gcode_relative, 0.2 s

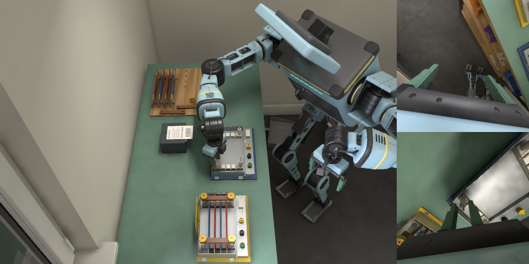R 606 -81 77, 0 0 -100, -95 -30 0, 26. L 429 316 201, -1 0 -100, 0 -100 0, 110. Base. Camera 1243 714 1445, -38 -53 -76, -76 64 -7

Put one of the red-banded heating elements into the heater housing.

T1 G91 G1 X-1.9 Y-7.5 Z31.3 A-0.1 B0.1 C1.0 S25.7
